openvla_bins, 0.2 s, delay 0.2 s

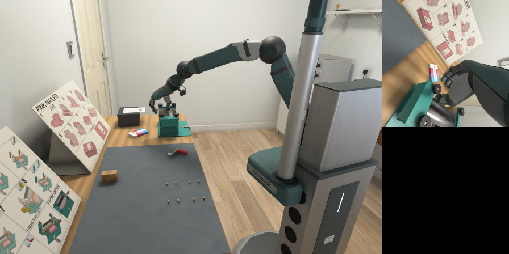R -141 -79 1179, -2 76 64, -100 -1 -1, 34, tips 15 22 124, 24 71 125, 7 71 125. Base. Camera 527, 1 -92 -39

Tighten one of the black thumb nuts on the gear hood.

128 140 132 128 128 128 73 129 133 128 128 123 128 128 123 128 128 128 128
